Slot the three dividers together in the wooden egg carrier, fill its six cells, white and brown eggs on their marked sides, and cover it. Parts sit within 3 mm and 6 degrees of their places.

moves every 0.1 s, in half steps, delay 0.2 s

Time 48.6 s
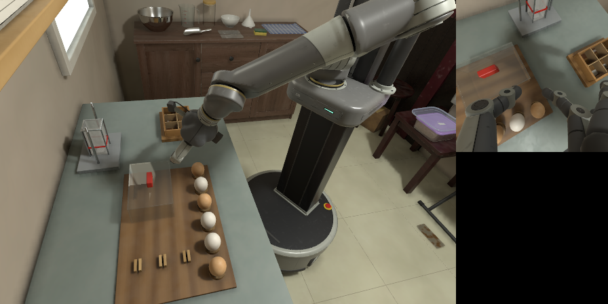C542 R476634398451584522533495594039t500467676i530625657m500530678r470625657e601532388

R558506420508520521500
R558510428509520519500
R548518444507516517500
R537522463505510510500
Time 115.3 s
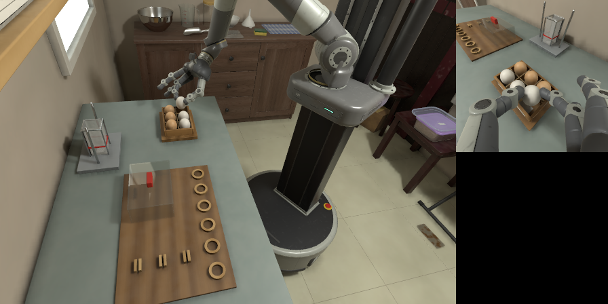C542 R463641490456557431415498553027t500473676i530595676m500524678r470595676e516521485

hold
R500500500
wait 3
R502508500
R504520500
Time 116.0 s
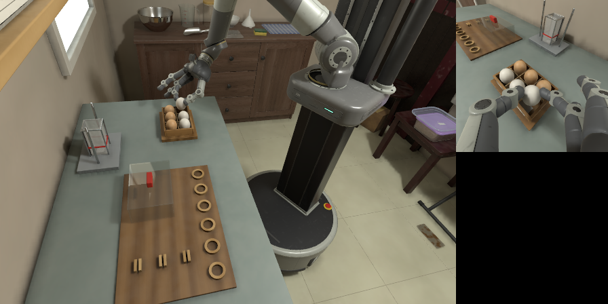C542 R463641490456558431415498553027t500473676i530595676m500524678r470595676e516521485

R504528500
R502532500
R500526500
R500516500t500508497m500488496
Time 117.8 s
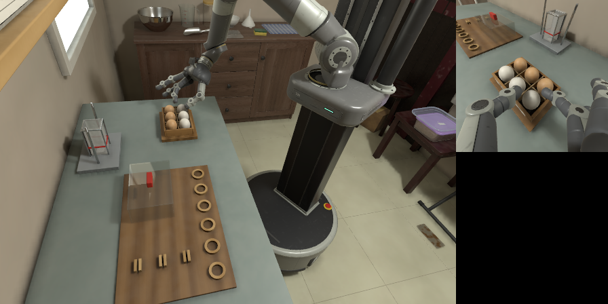C542 R462642488456558431415498552037t500468676i530620661m500529678r470620661e516520482

R471472404500480500500t500503499i500499501m500494498r500499501
R474478398500480502500t500500501i500499500m500499500r500500499e508490448
R478482398500480502500t500504499i500499501m500493498r500499501e506494446
R480484398500480500500t500507498i500496504m500489497r500495504
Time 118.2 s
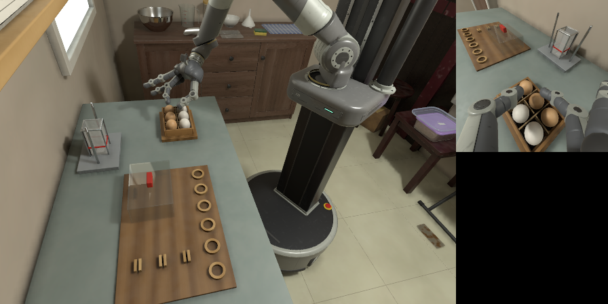C542 R457635468466558426409498540028t500472675i530625657m500524678r470624657e519516472

R482484396500480500500t500501500i500504496m500501500r500501499
R486486395500480502500i500503497
R488488395500480502500
R490488395500480502500m500504501
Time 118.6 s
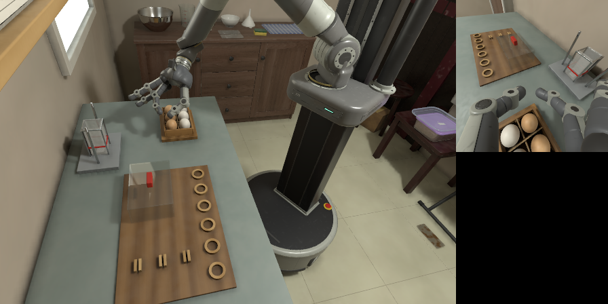C542 R452631445478558421403498526019t500476675i530622659m500518676r470622659e520516462

R492490395500480500500e501510456
R494490393500478500500e502514454
R498492392500478502500
R502494394498480502500
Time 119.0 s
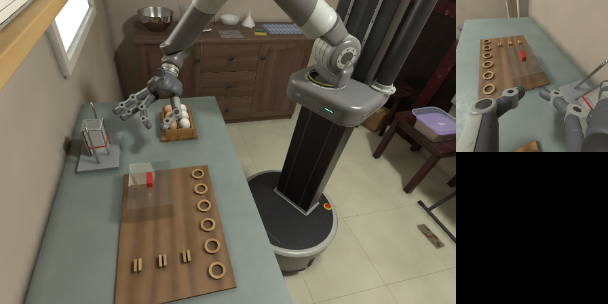C542 R450629422490558419401497510026t500474676i530625657m500524678r470624657e521518453

R504496394498480500500
R506500398500480500500
R509506406500480502500
R514512427500484502500
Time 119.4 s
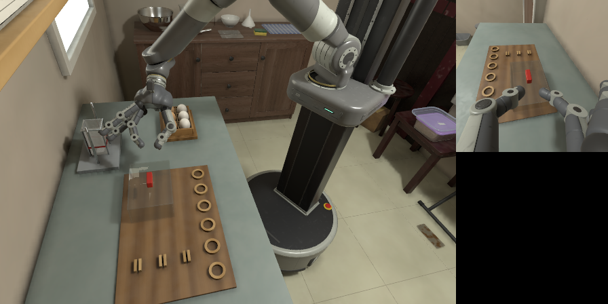C542 R451628398504557418400497493026t500474676i530625657m500524678r470624657e520522444

R512518451500490500500
R506518472
R501516490
R500510500498500502500
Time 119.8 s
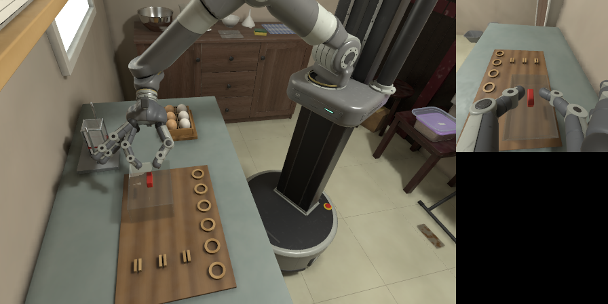C542 R454631383513558419402497482026t500474676i530625657m500524678r470624657e519527439

R500506502
R502504500500500500500
hold
R500500500
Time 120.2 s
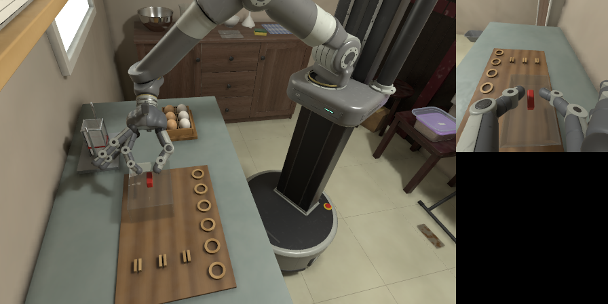C542 R453633383512557419402496482026t500474676i530625657m500524678r470624657e519528439

hold
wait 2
R500508500
R498518502
R498528502
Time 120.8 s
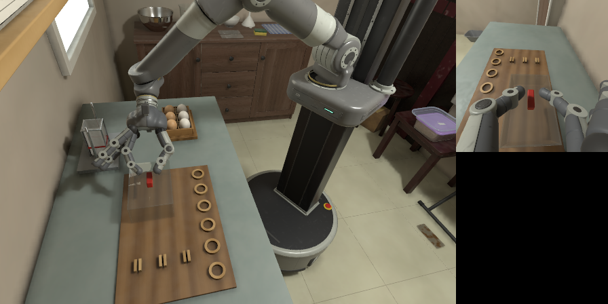C542 R454633383512557419402496482026t500474676i530625657m500524678r470624657e518528439

R498534502e489524491
R498526502
R500518500t500504500m500497500
R500510500m500496500
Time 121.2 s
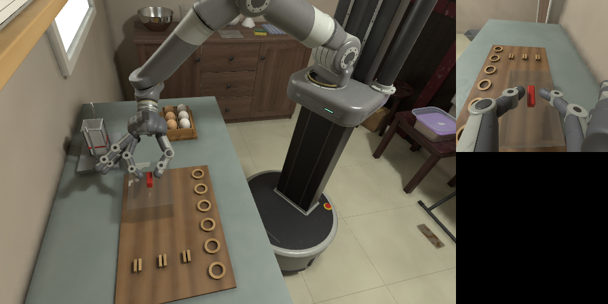C542 R453640383513557419402496482026t500474676i530625657m500524678r470624657e516533438

Rt500505500
R500502500t500505500m500496500
Rt500505500m500496500
Rt500505500m500496500
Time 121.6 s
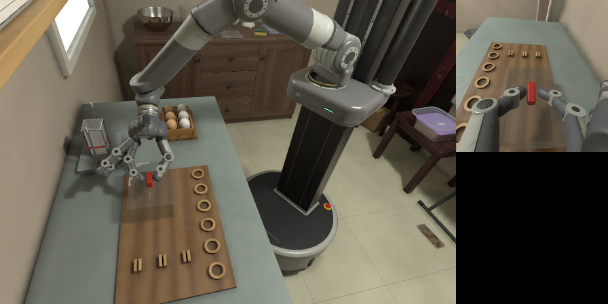C542 R453641383512557419402496482019t500478676i530625657m500521678r470624657e516533438

Rt500499500m500496500
Rt500501500m500499500
Rt500504498i500497503m500493497r500497502
R500496500t500510496i500493506m500487494r500493506
R500490500t500512495m500484493r500493506
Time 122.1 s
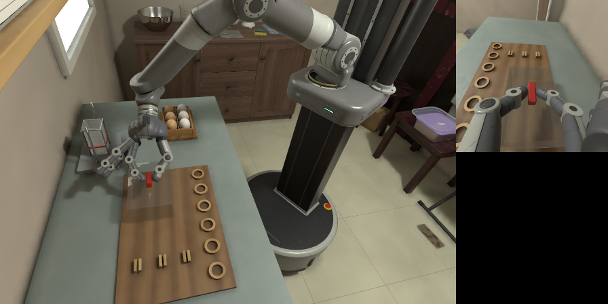C542 R453642383512557419402496482013t500481676i530625657m500517678r470624657e516533438

R500480500i500492506r500492506
R502476500i500492506r500492506
R500478500i500492506r500492506
R500484500i500492505r500492505
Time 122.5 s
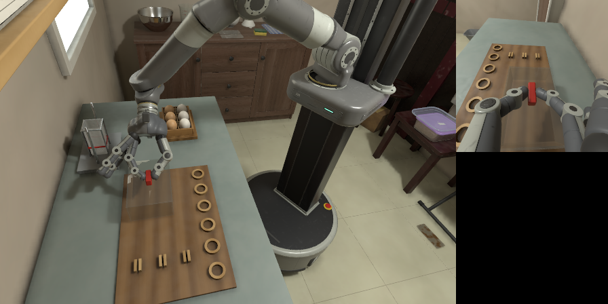C542 R453638383512557419402496483011t500482675i530616664m500516677r470615664e517531438

R500490500i500492505r500492505
R500494500i500492505r500492505
R500496500i500492505r500492505
Ri500492505r500492504
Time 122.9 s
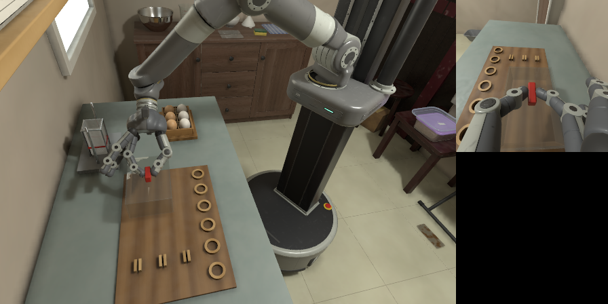C542 R453636383512557419402496482011t500482675i530606671m500516677r470606671e518530439

Ri500494503r500493504
hold
R500498502r500496502
R500492506i500498501
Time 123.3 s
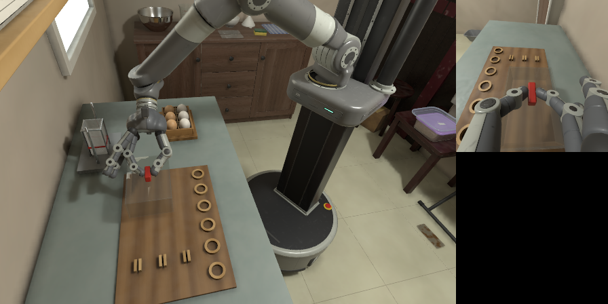C542 R453636383512557419402496482011t500482675i530598675m500516677r470598675e518530439

R499484516
R497478536
R495476560
R494474580
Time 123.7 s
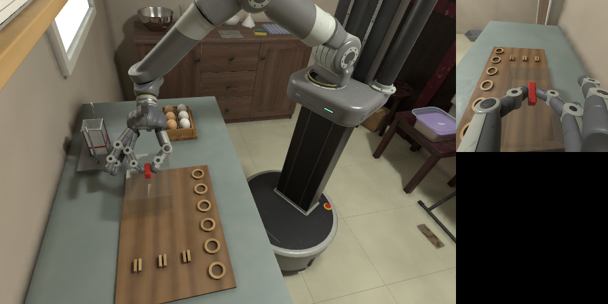C542 R453633387512557419402496482011t500482675i530596676m500516677r470595677e518527441

R495474594500498500500
R498476600
R500474602
R502476602
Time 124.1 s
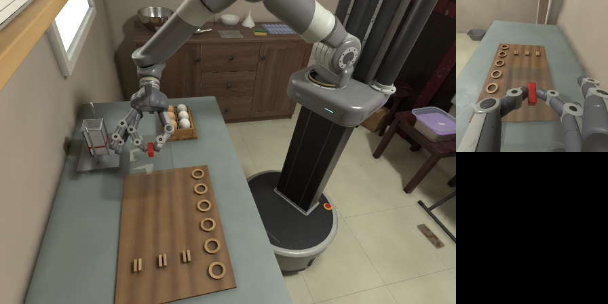C542 R452627407512558419402496482011t500482675i530596676m500516677r470595677e517523450

R502478602e495492544
R504478603e495494544
R506478603e496494548
R508480603500498500500
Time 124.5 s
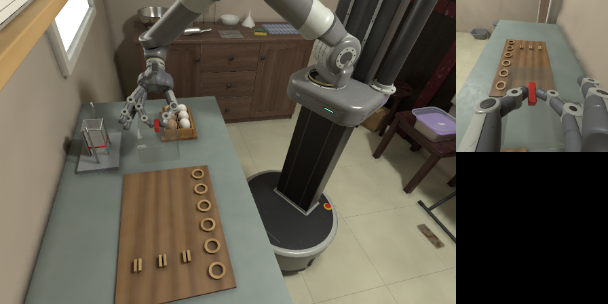C542 R453622430512558419402496482011t500482675i530596676m500516677r470595677e517520460

R508482603
R510484603
R510486603
R512492599
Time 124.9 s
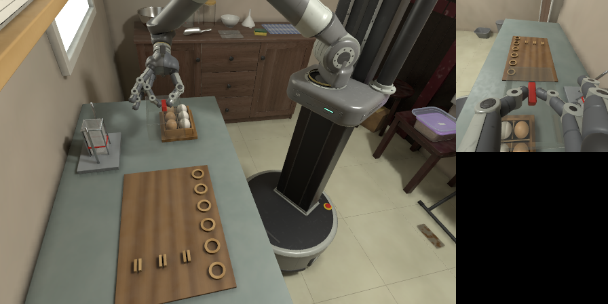C542 R455618453513558419402496481011t500482675i530596676m500516677r470595677e516520472

R515498593
R514508575
R512516555
R506520529
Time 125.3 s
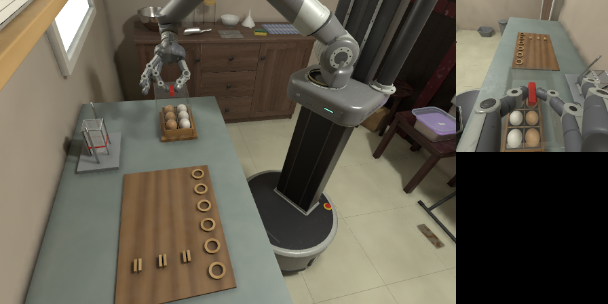C542 R458618473513558419402496481011t500482675i530596676m500516677r470595677e515521483

R501520508500498500500
R500516500
R500510500
R500506500
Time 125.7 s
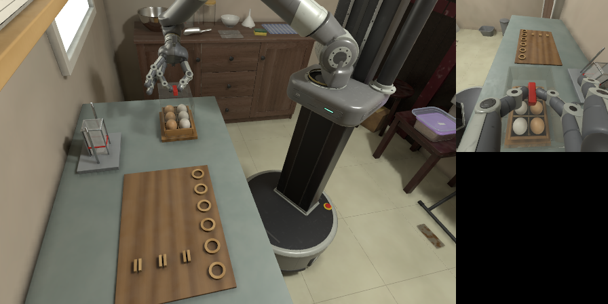C542 R459622477514557419402496480011t500482675i530596676m500516677r470595677e514525485

hold
hold
hold
hold
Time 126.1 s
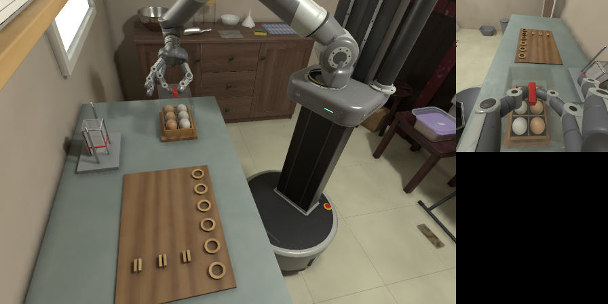C542 R459623477514557419402496480011t500482675i530596676m500516677r470595677e513525485

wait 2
R502510500
R502520500
R502530500
R502536500500502500500
R502538500
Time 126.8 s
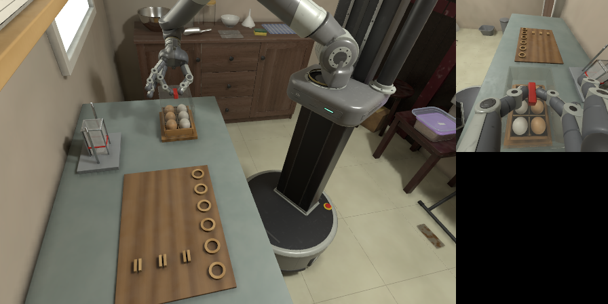C542 R459626477514557419402496480011t500482675i530596676m500516677r470595677e512527485

R500538500
R500536500
R500532500e486524493
R500522500
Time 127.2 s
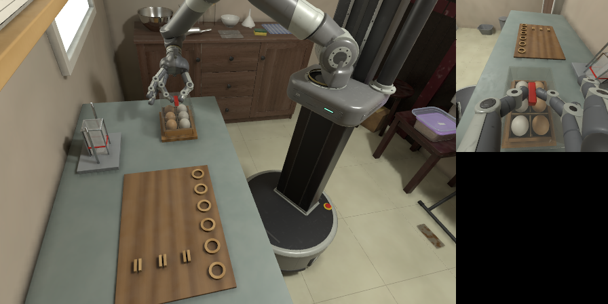C542 R459635477513557419402496481011t500482675i530596676m500516677r470595677e509533485

R500514498t500508497m500489496
R500506500t500503499m500496499
R500504500t500499500m500501500
Rt500498500m500502500
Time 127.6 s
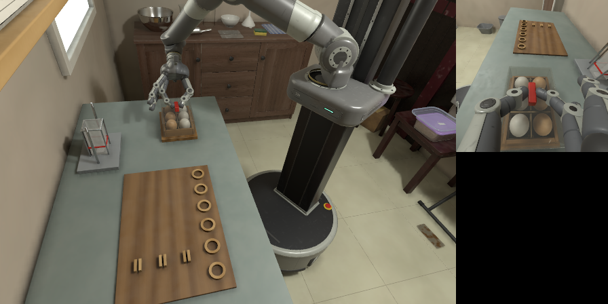C542 R459639476513557419402496481011t500482675i530596676m500516677r470595677e508535484

Rt500496500m500503500
Rt500496500m500504500
Rt500494500i500514492m500505500r500515492
Ri500517490r500517491
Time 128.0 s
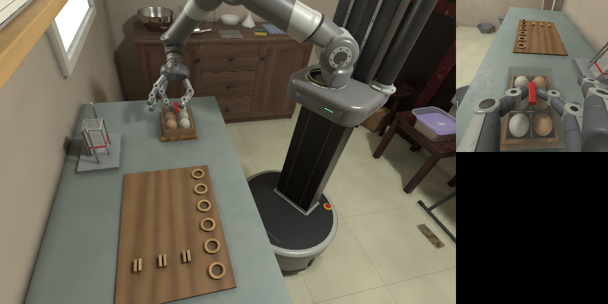C542 R459640476513557419402496481016t500479675i530596676m500519677r470595677e507536484

Ri500516490r500517490
R500490500i500516489r500516489
R502478500t500495501i500513490m500504501r500513490
R506458506t500487501i500510492m500513501r500511491
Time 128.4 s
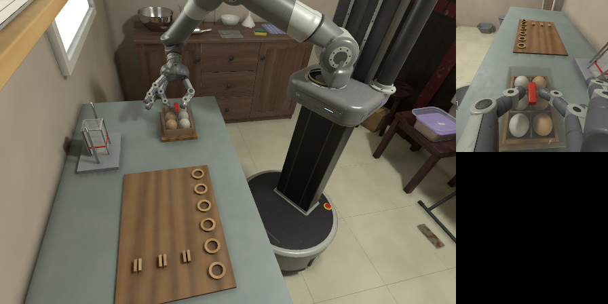C542 R459640476513557419402496481025t500475675i530612667m500523677r470611668e508535484

R511440513t500485500m500515500
R524428528t500488500i500504496
R537422543m500506500
R544426552m500502500
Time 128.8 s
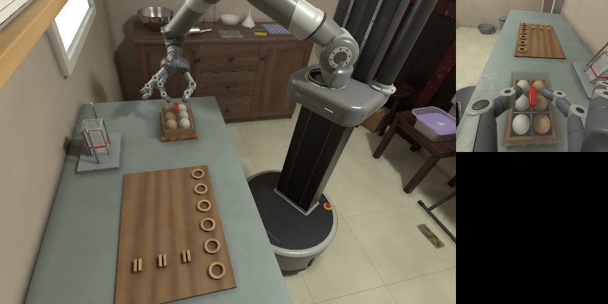C542 R461629478513558419402496481048t500464676i530621660m500535678r470624658e513526485

R544436552i500505496
R535454543
R526468530
R519480519i500501499
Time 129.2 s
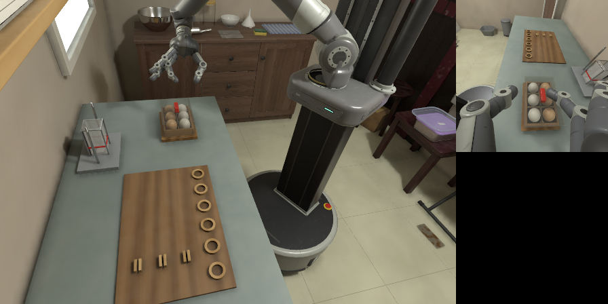C542 R470614489512558419402495482056t500459676i530623659m500538678r470624657e520516490

R511486513
R506494506
R502498502
hold
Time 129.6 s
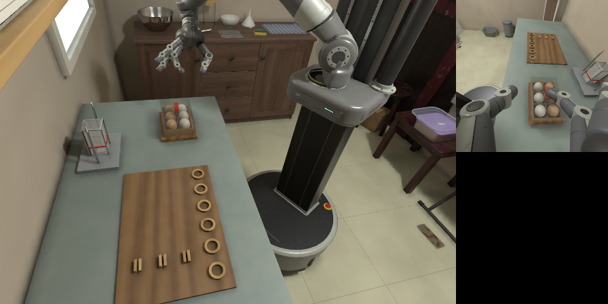C542 R473610493513558419402496482056t500459676i530625656m500538678r470624657e522514491

hold
hold
hold
hold
